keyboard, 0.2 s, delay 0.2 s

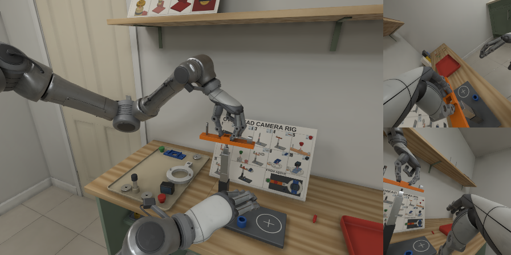R 91 400 417, 49 66 57, 76 -64 10, 104, tips 9 -10 133, 25 112 135, 6 113 135, -11 113 131. L 115 294 647, 0 100 1, -90 0 43, 24, tips 15 -30 134, 26 -70 136, 6 -70 135, -11 -46 60. Base. Camera 624, 0 38 92, 100 1 0

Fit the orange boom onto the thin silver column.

L> f6 x15 middle 0 -1 1
